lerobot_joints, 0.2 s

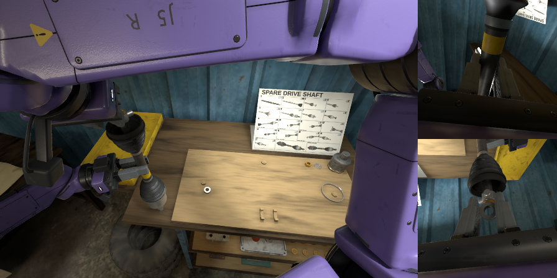R joints 155 8 72 95 85 101 -121, 437 29 502, 60 -15 -79, 24 97 -1, 26. L joints 83 47 80 94 23 -61 -94, 492 10 290, -16 -99 1, 99 -16 1, 25. Torso joints 835. Base. Head -23 45. Camera 126 -32 713, 65 -28 -71, -40 -92 0
{"right_j1.pos": 155.4, "right_j2.pos": 7.6, "right_j3.pos": 72.0, "right_j4.pos": 95.0, "right_j5.pos": 84.6, "right_j6.pos": 100.9, "right_j7.pos": -121.0, "right_grip.pos": 28, "left_j1.pos": 82.7, "left_j2.pos": 46.7, "left_j3.pos": 79.9, "left_j4.pos": 93.9, "left_j5.pos": 23.1, "left_j6.pos": -61.2, "left_j7.pos": -93.5, "left_grip.pos": 26, "t1.pos": 834.8, "forward.pos": 0.0, "left.pos": 0.0, "turn_left.pos": 0.0, "pan.pos": -23.4, "tilt.pos": 45.0}

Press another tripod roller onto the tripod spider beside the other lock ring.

{"right_j1.pos": 155.0, "right_j2.pos": 7.9, "right_j3.pos": 72.0, "right_j4.pos": 96.1, "right_j5.pos": 84.3, "right_j6.pos": 100.2, "right_j7.pos": -119.7, "right_grip.pos": 0, "left_j1.pos": 82.7, "left_j2.pos": 46.8, "left_j3.pos": 80.0, "left_j4.pos": 94.2, "left_j5.pos": 23.3, "left_j6.pos": -61.1, "left_j7.pos": -93.6, "left_grip.pos": 15, "t1.pos": 835.0, "forward.pos": 0.0, "left.pos": 0.0, "turn_left.pos": 0.0, "pan.pos": -23.3, "tilt.pos": 45.0}
